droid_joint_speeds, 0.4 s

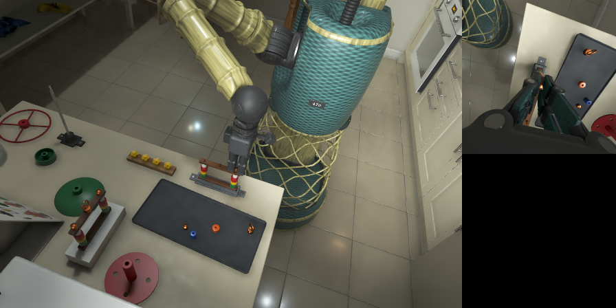R joints 139 44 46 119 117 70 -31, 626 -195 127, 1 0 -100, 100 -2 1, 8. Torso joints 451. Base. Camera 1188 -121 818, -65 -11 -75, -30 95 11

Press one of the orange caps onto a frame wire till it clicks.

[0.04, 0.00, 0.03, -0.01, 0.05, 0.05, -0.01, 1.00, 0.002, 0.000, 0.000, 0.000]
